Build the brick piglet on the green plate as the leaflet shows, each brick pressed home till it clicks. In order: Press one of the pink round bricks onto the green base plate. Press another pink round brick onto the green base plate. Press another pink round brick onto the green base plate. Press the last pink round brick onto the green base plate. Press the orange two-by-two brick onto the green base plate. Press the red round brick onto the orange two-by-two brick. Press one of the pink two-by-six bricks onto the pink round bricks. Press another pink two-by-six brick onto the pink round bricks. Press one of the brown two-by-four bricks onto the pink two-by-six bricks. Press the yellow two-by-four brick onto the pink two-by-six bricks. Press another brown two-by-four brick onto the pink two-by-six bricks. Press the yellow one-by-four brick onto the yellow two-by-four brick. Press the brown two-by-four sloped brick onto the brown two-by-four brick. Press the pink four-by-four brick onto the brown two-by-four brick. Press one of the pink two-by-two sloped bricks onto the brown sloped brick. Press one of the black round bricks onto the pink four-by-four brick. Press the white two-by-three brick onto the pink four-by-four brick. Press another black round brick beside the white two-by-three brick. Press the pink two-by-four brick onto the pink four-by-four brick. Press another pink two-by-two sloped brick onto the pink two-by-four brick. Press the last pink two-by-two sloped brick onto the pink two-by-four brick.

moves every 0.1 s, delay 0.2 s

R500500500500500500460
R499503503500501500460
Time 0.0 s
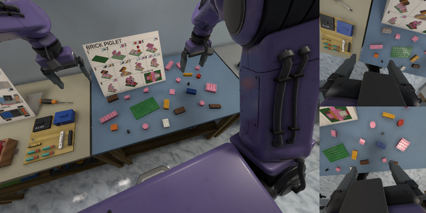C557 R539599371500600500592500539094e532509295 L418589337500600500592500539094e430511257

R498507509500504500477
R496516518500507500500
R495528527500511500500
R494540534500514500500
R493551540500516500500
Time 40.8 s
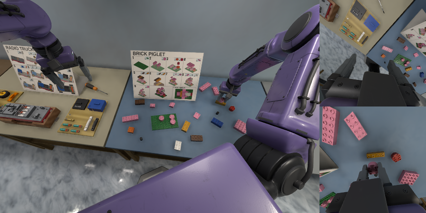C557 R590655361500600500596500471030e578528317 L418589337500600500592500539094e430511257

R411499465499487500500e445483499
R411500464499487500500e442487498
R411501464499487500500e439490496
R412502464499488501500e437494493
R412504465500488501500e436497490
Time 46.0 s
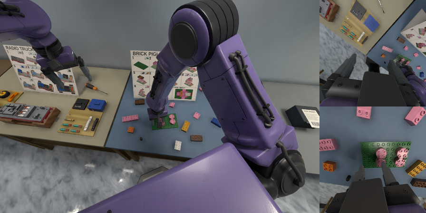C557 R494658327500600500592500539050e517526305 L418589337500600500592500539094e430512257

R446500487500454500500e490515505
R445503487500455500500e494521513
R446505488500456501500e497526519
R451508490500460501500e496529519
R458510491500465501500e496530518
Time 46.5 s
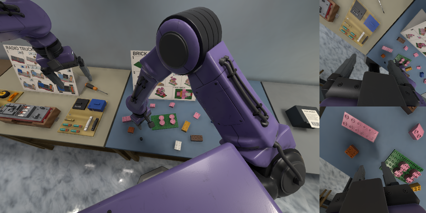C557 R474658322501600499555500583050e513531307 L418589337500600500592500539094e430512257

R468511493501474501500e496527515
R478511495501482501500e497523512
R487508497
R494505499500495500500
hold
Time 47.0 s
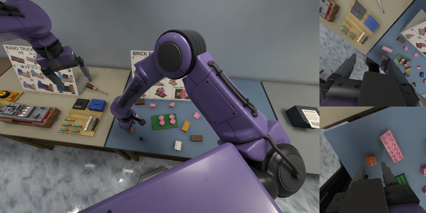C557 R460662319500600500519500598050e511541312 L418589337500600500592500539094e430511257

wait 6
R501500500
hold
hold
hold
R500509500500501500500e499508503
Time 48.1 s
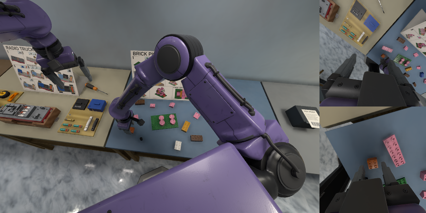C557 R459663319500600500516500599050e511542313 L418589337500600500592500539094e430512257

R499517500e499515506
R499521500500502501500e498519507
R499519500
hold
R500506500
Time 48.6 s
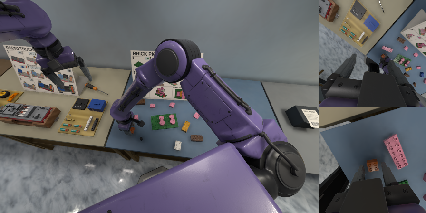C557 R459667319500600500518500598050e511546314 L418589337500600500592500539094e430511257

hold
R500501500
hold
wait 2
R500500500500500500460
R500500500500500500460
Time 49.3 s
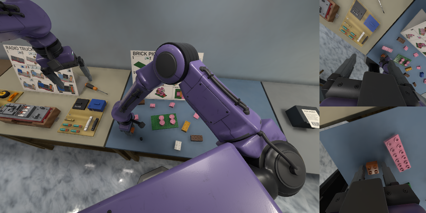C557 R459669319500600500518500598050e510548314 L418589337500600500592500539094e430511257

R500500500500500500460
R500500500500500500490
R500499500500500500490
R500492500500500500490
R501483500
R508471503500498500500
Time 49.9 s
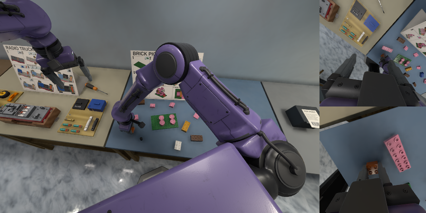C557 R459669319500600500518500598030e510547314 L418589337500600500592500539094e430512257

R517465506500495499500
R534468513500491499500
R550476519500487499500e544473515
R562487523500484500500e551479519
R566495525500483500500e553486520
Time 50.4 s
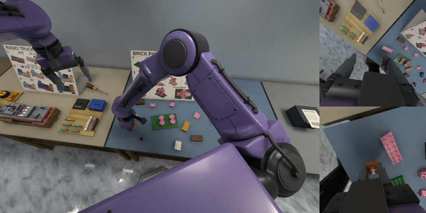C557 R464659321500600500513500599030e519538316 L418589337500600500592500539094e430512257

R562502523500484500500
R553507520500486499500
R540510514500490499500
R527511510500493499500
R516508505
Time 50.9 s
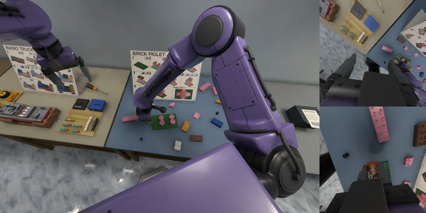C557 R486658330500600500493500600030e535535322 L418589337500600500592500539094e429512257

R507505503500498500500
R503502501
hold
hold
R500506499
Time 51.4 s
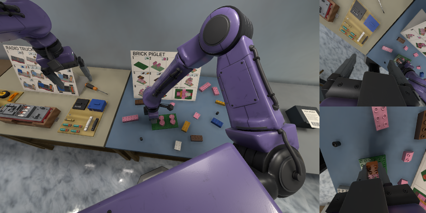C557 R492660332500600500488500599030e538536324 L418589337500600500592500539094e430512257

R499512499
R499516499
R499516500
R499513500
R500511500
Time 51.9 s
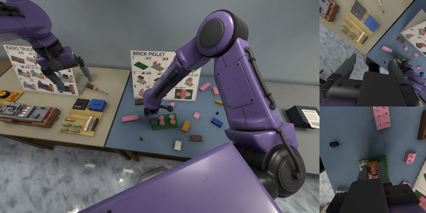C557 R492664332500600500488500599030e536538324 L418589337500600500592500539094e430512257

R500512500
R500513500
R500513500
R500513500
hold
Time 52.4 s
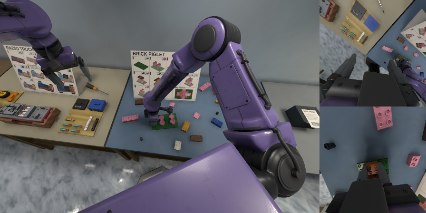C557 R491668332500600500488500599030e534541325 L418589337500600500592500539094e430512257

R501511500
R501507500
R501503500
R501502500
hold
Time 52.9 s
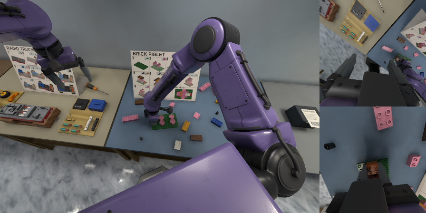C557 R491668332499600500488500599030e534540325 L418589337500600500592500539094e430512257

hold
hold
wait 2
R501502499500500500520
hold
R500501500
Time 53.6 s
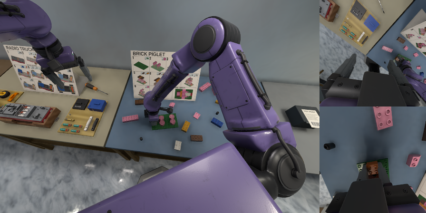C557 R492668332500600500488500599033e533540325 L418589337500600500592500539094e430512257

hold
R500494500e505498501
R501485500e510492499
R509477502500503500500e518484497
R524474504500509499500e526477495
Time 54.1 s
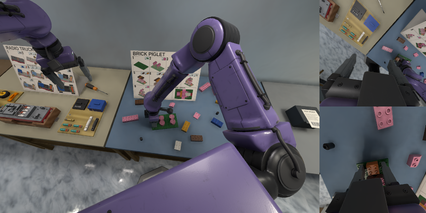C557 R492668332500600500488500599050e534540325 L418589337500600500592500539094e430512257

R542475508500515500500
R559481511500522500500
R570487513500525500500
R576491514500528500500
R578494514499529500500
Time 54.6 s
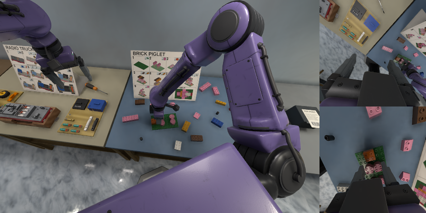C557 R504659334500600500503500600050e547530323 L418589337500600500592500539094e430511257

R579496514499529500500e551488492
R580497514499529499500e552492491
R580498514500529499500e552495489
R580499514500530499500
R580500514500530499500
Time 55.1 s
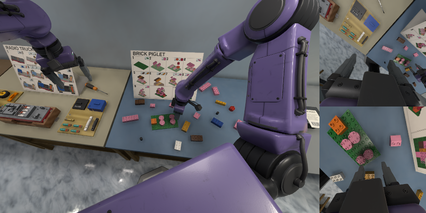C557 R533657340499600500539500592050e565526319 L418589337500600500592500539094e430512257

R580501515500530499500
R581501515500529499500
R581502515500529499500
R581503515500529499500e547512480
R581504514500529499500
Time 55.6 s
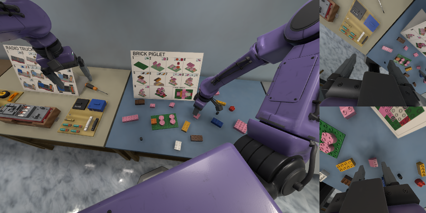C557 R562657346500600500571500571050e585527313 L418589337500600500592500539094e430512257

R580504514500529499500
R580505514500529500500
R580506515500529500500
R576508514500528500500
R568509512500525499500
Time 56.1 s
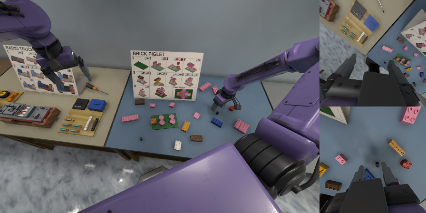C557 R592658351500600500592500539050e600533306 L418589337500600500592500539094e430511257

R555510509500520499500
R540510507500514499500
R526508504500509499500e504512504
R514505502
hold
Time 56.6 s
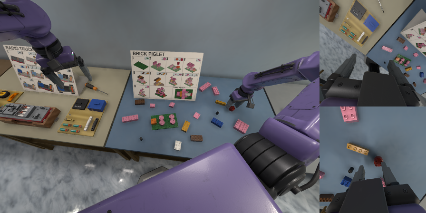C557 R614661355499600500599501512050e607540305 L418589337500600500592500539094e429511257

hold
hold
hold
hold
hold
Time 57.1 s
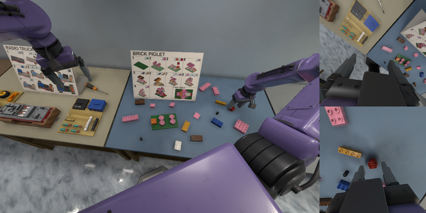C557 R617662356500600500600500509050e606541305 L418589337500600500592500539094e430511257

R499500501
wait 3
R500501500500504500500
R500504500500507500500
R500510500
R500516500
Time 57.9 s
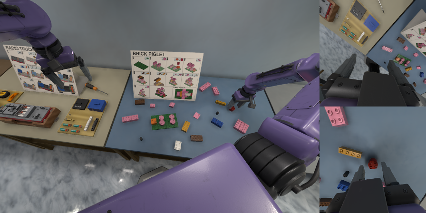C557 R617663356500600500600500507050e606541306 L418589337500600500592500539094e430511257

R500519500
R500517500
R500511500
hold
hold
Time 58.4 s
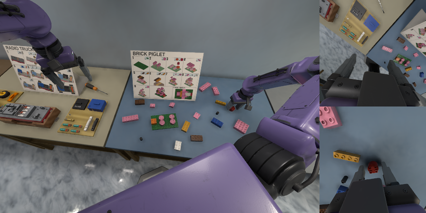C557 R617669356500600500600500503050e606546308 L418589337500600500592500539094e430511257

hold
hold
R500500500500500500460
R500500500500500500460
R500500500500500500460
R500500500500500500490
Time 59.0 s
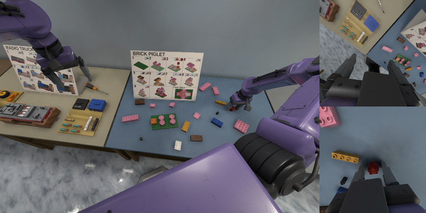C557 R617669356500600500600500503030e606546308 L418589337500600500592500539094e430511257

R500495500500500500490
R500487500500500500490
R495476499500498500500
R484467497500495500500
R469466494500489500500
R451473490500482500500
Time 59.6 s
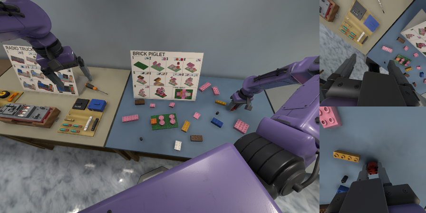C557 R616665356500600500600500504030e605541307 L418589337500600500592500539094e429512257

R438481488500476500500e478471501
R430488486500473500500
R427492486500472501500
R426494485499472501500
R426495485499472501500
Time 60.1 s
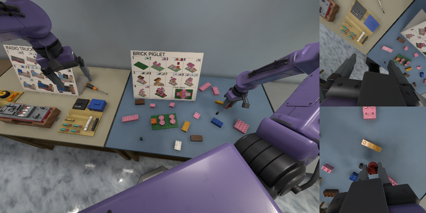C557 R597657353501600500596499529030e596530307 L418589337500600500592500539094e430512257

R425496485500472500500
R425497485500472500500e460488514
R425498485500472500500
R425498485500472501500
R426499485500472501500
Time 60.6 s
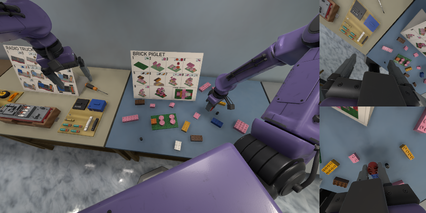C557 R570655347501600500579499561030e581524313 L418589337500600500592500539094e430512257

R426500485500472501500
R426500485499471501500
R425501485499471501500
R425501485499471501500
R425502485500472500500e457507508
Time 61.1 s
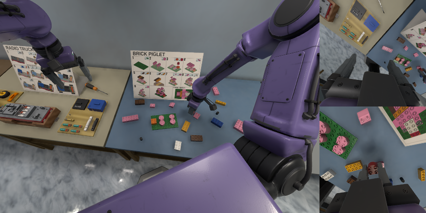C557 R542655342500600500552500585030e564523317 L418589337500600500592500539094e430511257

R426503485500472500500e458510507
R425504485500472501500
R426505485500472501500
R429506486500473501500
R437508488500476501500
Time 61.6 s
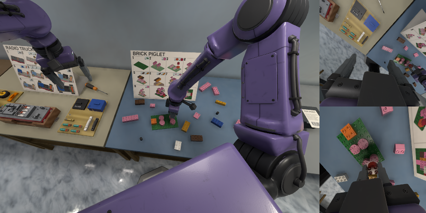C557 R514655336501600500518500598030e547526320 L418589337500600500592500539094e430511257

R449509490500481501500
R463509493500486501500
R476507495500491501500
hold
hold
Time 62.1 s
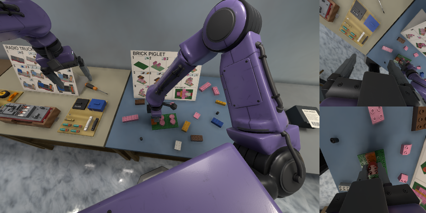C557 R494658332500600500491500600030e536532321 L418589337500600500592500539094e430511257

R498501500
hold
hold
hold
R501502500
R501505500
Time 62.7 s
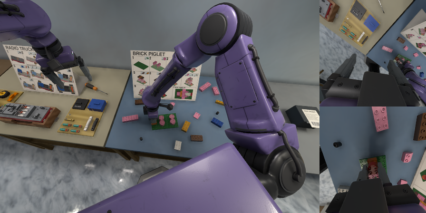C557 R491659332500600500488500599030e535533321 L418589337500600500592500539094e430511257

R501507500
R500509500
R500511500
R500513500
R500512500
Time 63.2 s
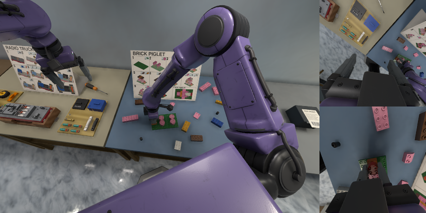C557 R491662332500600500488500599030e534535322 L418589337500600500592500539094e430511257

R500513500
hold
R500511500
R500507500
R500502500
R500501500
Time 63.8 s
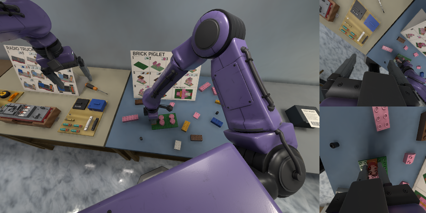C557 R491663333500600500488500599030e533536323 L418589337500600500592500539094e429512258

hold
hold
hold
R500501500500501500520
hold
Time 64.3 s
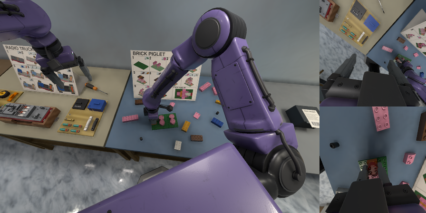C557 R491662332500600500488500599030e533535322 L418589337500600500592500539094e430511257

hold
R500500500500500500500
R500498499
R500492500e506496501
R498485500e509492499
R489477502500499500500e509490498
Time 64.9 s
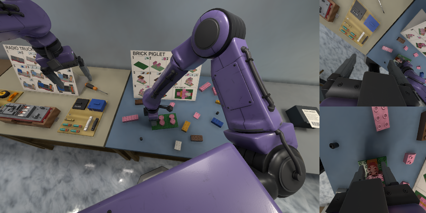C557 R491663332500600500488500599050e533535322 L418589337500600500592500539094e430511257

R476473504e503493497
R459478506500497500500e491503498
R444488509500496500500e478515500
R434500510500495500500e466529502
R431510510500496500500e460538501
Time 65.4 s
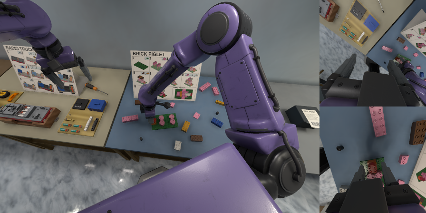C557 R484655333500600500487500599050e533534321 L418589337500600500592500539094e429512257

R436516509500496500500
R446519507
R460518505500497501500
R473516504
R485511502
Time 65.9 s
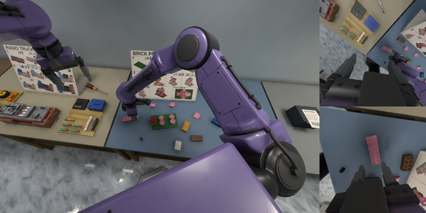C557 R461659337501600500482500598050e520548321 L418589337500600500592500539094e430511257

hold
hold
hold
hold
R499513500
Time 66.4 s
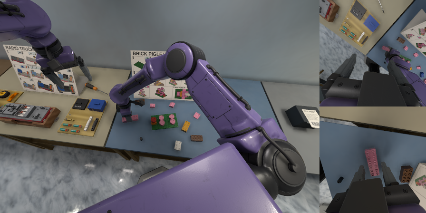C557 R456662337500600500480500598050e517552321 L418589337500600500592500539094e430511257

R499524501
R499528501
R499523501
R500515500
R500510500
hold
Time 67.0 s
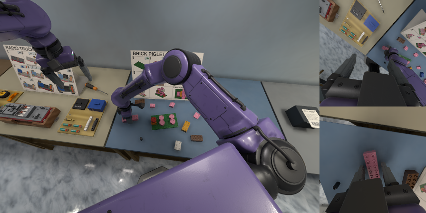C557 R455670338500600500480500598050e515558321 L418589337500600500592500539094e430511257

R500503500
R500503500500501500500
hold
hold
hold
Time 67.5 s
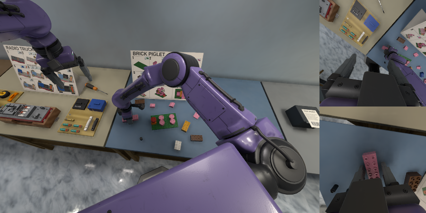C557 R455671338500600500480500598049e514559321 L418589337500600500592500539094e430512257

R500503500500500500460
R500503500500500500460
R500503500500500500468
hold
R500501500
R500494500
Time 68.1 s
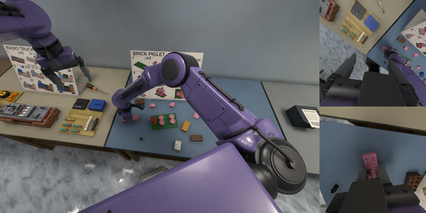C557 R455671338500600500481500598030e514559321 L418589337500600500592500539094e430512257

R502483500
R509468501
R520456501500501500500e524459504
R541454500e537451506
R561459500500502500500e549448506
R577469500500503499500e557450505
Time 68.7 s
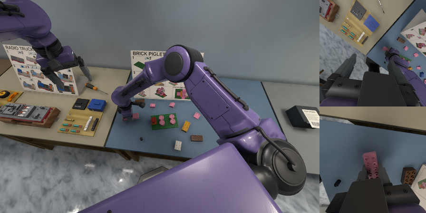C557 R458662338500600500481500598030e520549321 L418589337500600500592500539094e430511257

R586478500499503499500e560456503
R590488499499504499500e560465501
R589497499
R582506499499503500500
R571512499499503500500
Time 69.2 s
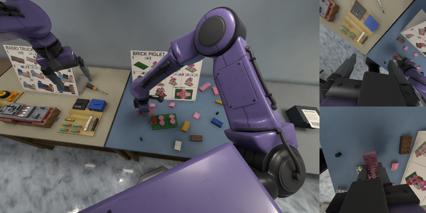C557 R486652338500600501485499599030e541532323 L418589337500600500592500539094e430512257

R553515499
R536515499
R520510499500501499500
R510506499
hold
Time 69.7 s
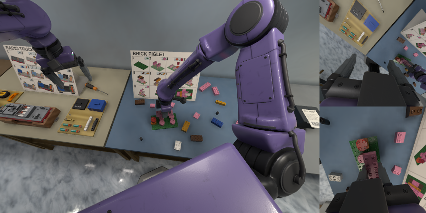C557 R509656338499600500488500599030e551530323 L418589337500600500592500539094e429511257

hold
hold
hold
R500506500
R499512500
R499516500
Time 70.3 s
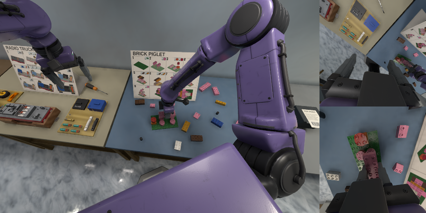C557 R511657338500600500488500599030e551530323 L418589337500600500592500539094e430511257

R499516500
R500514500
R500512500
R500514500
R500516500
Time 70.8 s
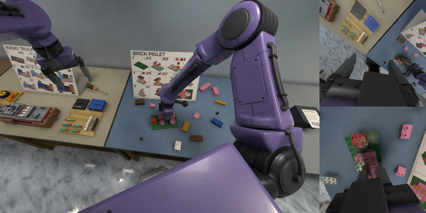C557 R511663338500600500488500599030e548534325 L418589337500600500592500539094e430511257

R500516500
R500518500
hold
R501515500
R501509500
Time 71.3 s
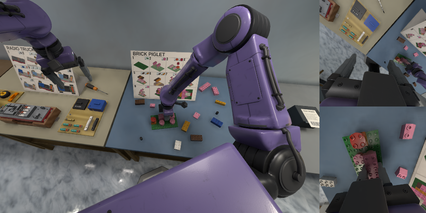C557 R510665340500600500488500599031e546536327 L418589337500600500592500539094e429512258

R500503500e502502501
R500502500 L499501503
R501502500 L500500503
hold
hold
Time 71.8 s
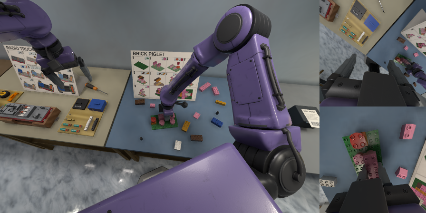C557 R510664339500600500488500599030e547535326 L418589337500600500592500539094e430511257

hold
R501502499500500500540
R501502499500500500540
R500501500500500500540
R500500500500500500523 L500500499
